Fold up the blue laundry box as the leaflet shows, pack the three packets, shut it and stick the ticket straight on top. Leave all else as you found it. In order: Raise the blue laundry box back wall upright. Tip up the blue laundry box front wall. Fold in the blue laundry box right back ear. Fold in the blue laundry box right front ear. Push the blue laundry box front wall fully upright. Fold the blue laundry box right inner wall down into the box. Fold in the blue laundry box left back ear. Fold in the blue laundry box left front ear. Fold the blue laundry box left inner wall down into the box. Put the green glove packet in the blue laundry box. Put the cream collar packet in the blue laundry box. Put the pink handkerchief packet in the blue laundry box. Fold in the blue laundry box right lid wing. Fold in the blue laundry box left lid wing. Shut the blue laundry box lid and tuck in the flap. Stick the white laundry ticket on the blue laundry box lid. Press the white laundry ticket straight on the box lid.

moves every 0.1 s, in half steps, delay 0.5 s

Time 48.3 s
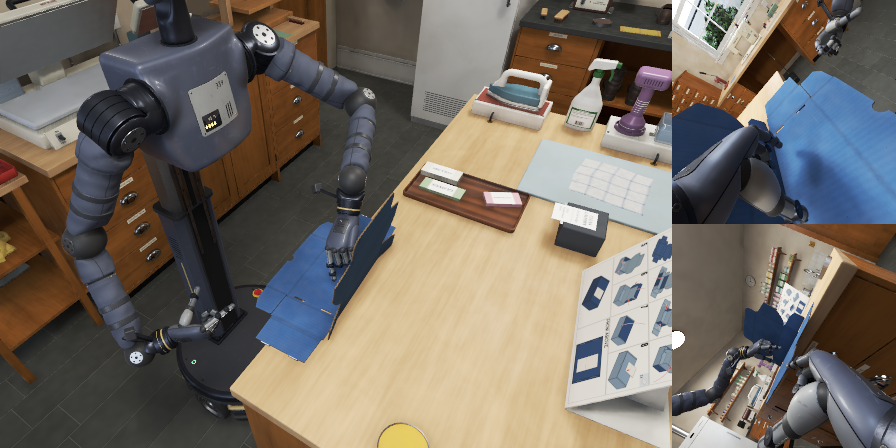C543 R416730428548469582586499450071t515488623i515604624m506544574r490540567l478539559e345687440 L499719446518598491547499588061t515505625i515402625m506457574r490460566l478461560e515658548

R558526572 L500526500
R559522571498502501500 L500524500
R562516568496504498500 L500524500
R565508565497508495500 L500522500
R567502564497510495500 L500520500
R568500563495510496500 L501522502
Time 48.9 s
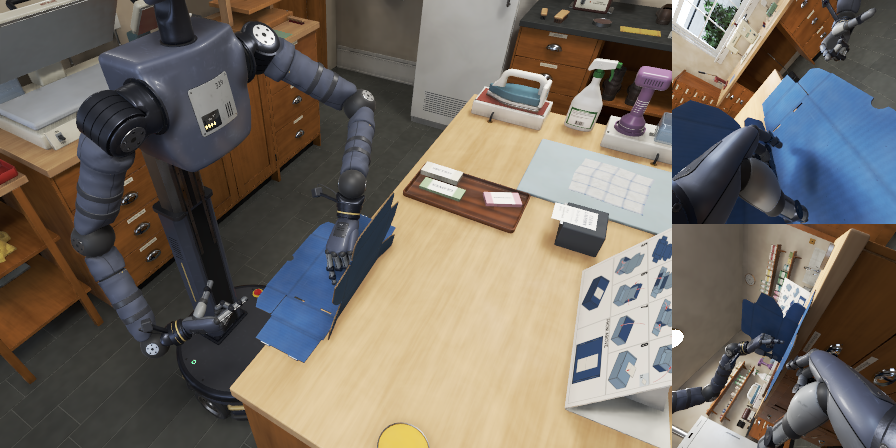C543 R424734437548469582586500450071t515488623i515604624m506544574r490540567l478539559e349689444 L499722446518598491547499588061t515505625i515402625m506457574r490460566l478461560e514660547

R563502559495508496500e536506534 L501528502
R541502535 L502530503i501499500
R517502508500502500500 Lt502498500i502498500
R505502497 Lt502497500
hold
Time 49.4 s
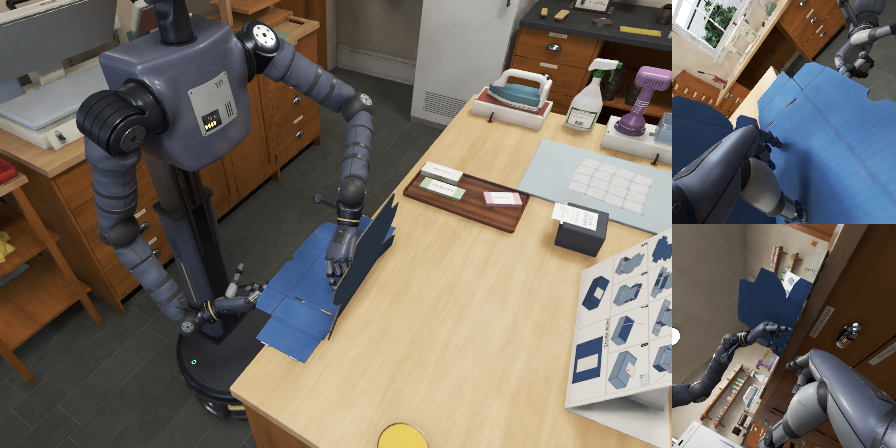C543 R441738456551469580584497445071t515488623i515604624m506544574r490540567l478539559e359693456 L499727445517598490547500588061t515506624i514402625m506457574r490460566l478461560e513662547

Lt503496501i503497500
Lt503495501
R504500495 Lt503495502i503496500
Li503496500
R504502495 Lt503495502
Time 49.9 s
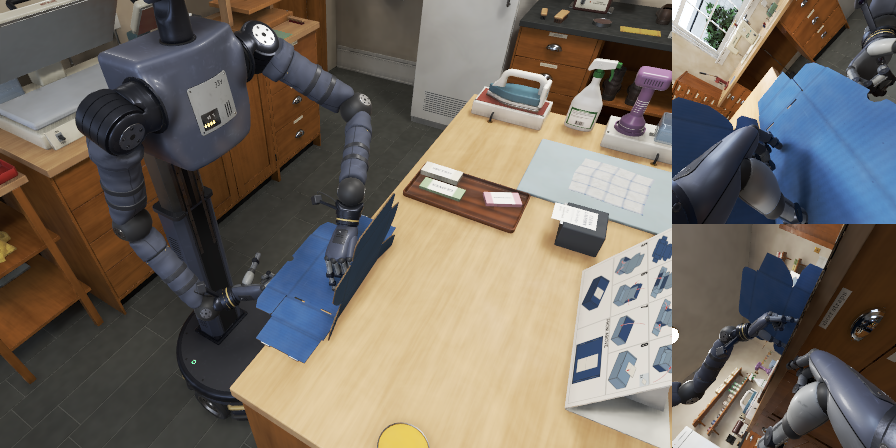C543 R450738464554469579581493442071t515488623i515604624m506544574r490540567l478539559e365694461 L499727445518598489547501588062t514507624i514403625m506457574r490460566l478461560e512662546

Li502499500
Lt502488502i501507502m500500499r500500499l501500499
R503500498 Lt501479502i500518503m500500497r500500497l501500497
R502488499499500503500 Lt502468501i501529502
R499464498497498507500 Lt502466501i502531502m500500497r500500497l501500497
R500446496494496513500 Lm500500497r500500497l501499497
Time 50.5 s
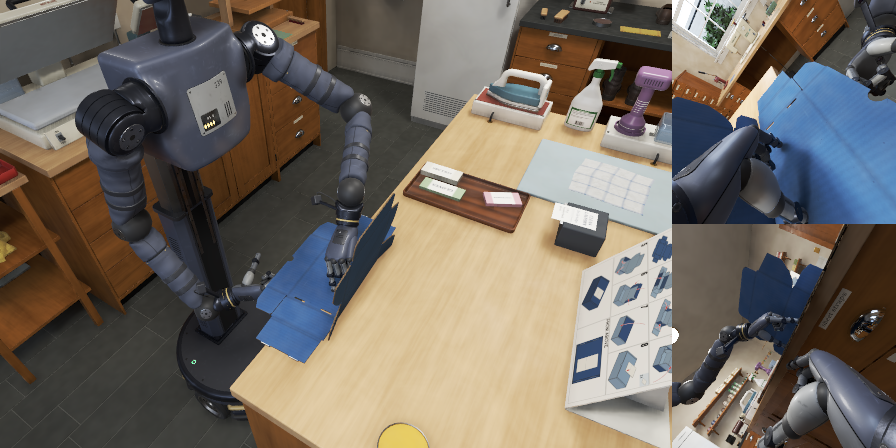C543 R450738464554469579581494442071t515488623i515604624m506544574r490540567l478539559e365694461 L499728445518598490547500588064t514507624i515400626m506457574r490460566l478461560e512662546

R504440491492494521500e422470500 Lt504480500i503519501m500500497r500500497
R513440487490492525500e420470468 Lt504492500i502509500m500500497r500500497l500500498
R523438483487492525500e430474445 Lt504499500i502504500m500500497r500500497l500500498
R531440478486490526500i505503500e448480433 Lt505504501i502500500m500500497l500500498
R538444471480484529500i506504500e468484404 Lt505506500i502497500m500500497r500499498l500499498
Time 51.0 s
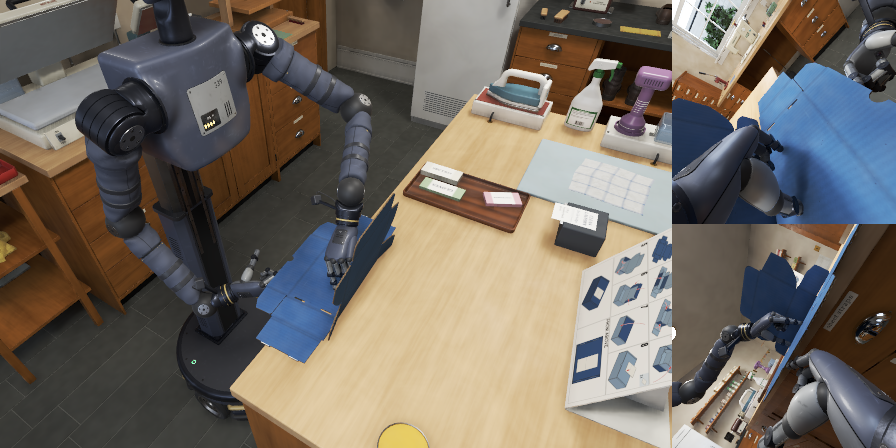C543 R449733464554472580582495443071t515488623i515604624m506544574r490540567l478539559e361692463 L499727444518598490547501588046t511494626i513410627m506457570r490460563l479461556e512662546

R546454468474480530500i507504499e489484363 Lt505508500i502495500m500499498l500499499
R551464465473482532500i507504499e517480328 Lt505510499i502494499m500499501r499498500l500499501
R555478463472482530500i506505499e544472319 Lt505511499i502492499m500500503r499499502l500500502
R556490465470484528500i505508498e566474350 Lt505512499m500500504r500500503l500501503
R555502468469486526500i503510497 Li501491499m500500504r500501503l500501503
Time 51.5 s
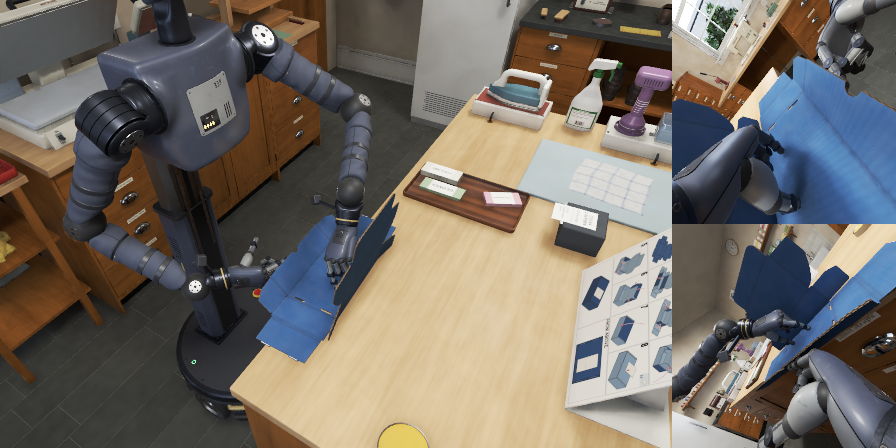C543 R453719461550496586586511450071t515488623i512603624m506544574r490540567l478539559e342685453 L498727444519598489547501588041t511491626i513413627m506457565r490460559l479460553e512662546

R548512475469492522500i501510496 Li501495499m500500504r500500503l501501503
R539522480470496516500i501510496 Lt504506500r500500503
R531526485474498512500i501511496 Li501498500m500500502l501500502
R523524488480500510500i498511496
Ri497512495 Lm500500501r500500501l500500501
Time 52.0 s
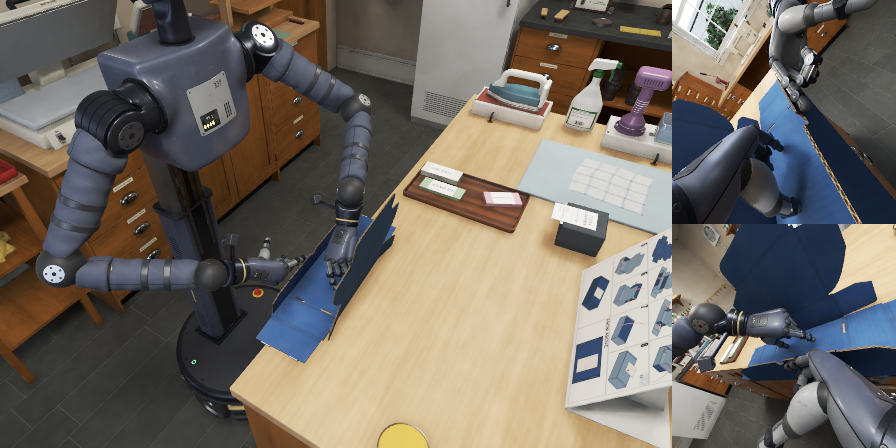C543 R464714453531530590589525461070t515488623i518601625m506544574r490540567l478539559e348679412 L498727444518598489547501588049t510496625i514407627m506456568r490459560l478460554e512662546

R510514494496502505500i495515494 Lm500500501
Ri494517493
R504510495506500501500i494518492 Lm500500501
R488496500523500495500i493519491
R474486504536504489500i495518491
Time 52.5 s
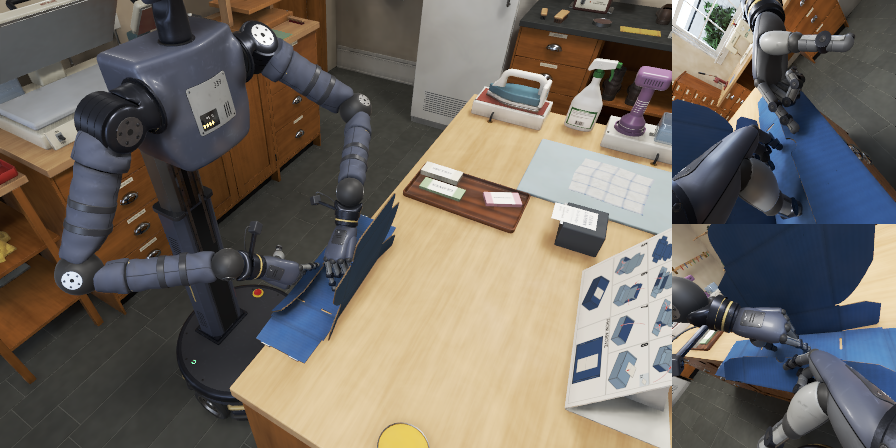C543 R470717450524552582587525458069t515488623i521599626m506544574r490540567l478539559e358682409 L498727444519598490547500588052t510497625i513405626m506456571r490459564l479460558e512662546

R466490510538510481500i495513493e449480509 Lt505507499
R460500518534514476500i497508495e436504567 Lr500500501
R458508527531516474500i498505497e430528641
R454514532530518469500i499501499e439530692 Li501497499
R448512519526516470500i500499500e458514669
